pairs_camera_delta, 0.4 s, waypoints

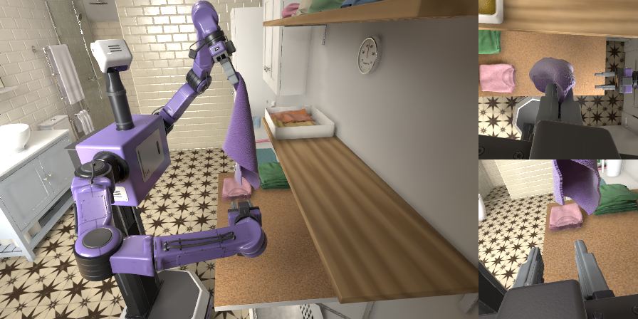R 6 154 817, -9 -21 97, 99 -9 8, 40. L -17 -271 835, 44 84 32, -10 41 -91, 7. Base. Camera 1647, -3 -88 -47

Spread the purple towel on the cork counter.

R: position x=+5 y=-11 z=+2 rotation rx=-0.7 ry=-1.8 rz=-0.8 | L: position x=+0 y=+0 z=+0 grip=-3 | base forward=+0 left=+0 turn_left=+0.0
